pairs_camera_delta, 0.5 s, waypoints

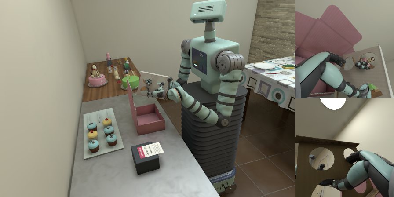R 33 -73 1167, 25 43 -86, -58 -64 -49, 50, tips 13 9 105, 18 72 105, 4 71 105. L 41 -59 1132, -16 -41 90, 89 -46 -6, 74, tips 12 4 104, 18 -82 105, 3 -83 105. Base. Camera 713, -9 -88 -47

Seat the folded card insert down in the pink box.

R: position x=+0 y=+0 z=+0 grip=-15 thumb thumb_x=+0 thumb_y=+5 thumb_z=+0 index index_x=+0 index_y=-4 index_z=+0 middle middle_x=+0 middle_y=+0 middle_z=+0 | L: position x=-9 y=-19 z=+37 rotation rx=-0.9 ry=+2.6 rz=+1.0 grip=-1 thumb thumb_x=+0 thumb_y=+0 thumb_z=+0 index index_x=+0 index_y=+0 index_z=+0 middle middle_x=+0 middle_y=+0 middle_z=+0 | base forward=+0 left=+0 turn_left=+0.0
